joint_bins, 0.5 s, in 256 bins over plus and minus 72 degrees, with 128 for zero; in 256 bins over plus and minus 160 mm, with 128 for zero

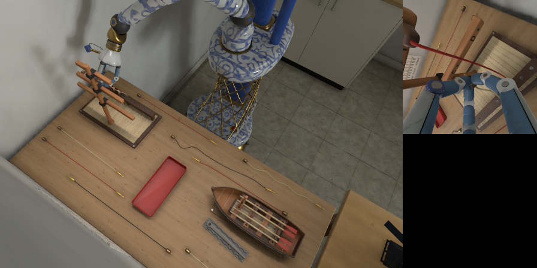R joints 21 44 -27 92 82 42 80, 620 -323 182, 67 1 -75, -75 -1 -67, 4, tips 0 -6 144, 11 4 145, -12 5 145. Torso joints 589. Base. Camera 1043 387 1152, -42 -22 -88, -55 83 6

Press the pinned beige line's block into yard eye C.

126 128 128 128 130 124 126 6 128 128 128 128 128 128 128 128 128 128 128 128 128
